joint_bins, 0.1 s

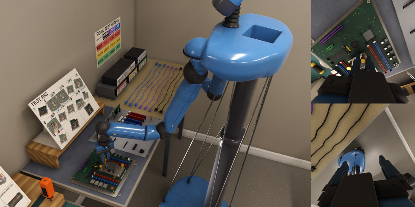R joints 35 0 114 0 -113 -18, 360 -411 95, 0 0 -100, -29 -96 0, 94. L joints 42 14 91 0 -104 -72, 406 509 65, 0 0 -100, -50 -86 0, 18. Torso joints 831. Base. Camera -344 1247 1178, 42 -70 -58, -83 -55 5

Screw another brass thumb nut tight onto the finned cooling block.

128 128 128 128 128 128 255 128 128 128 128 128 174 49 128 128 128 128
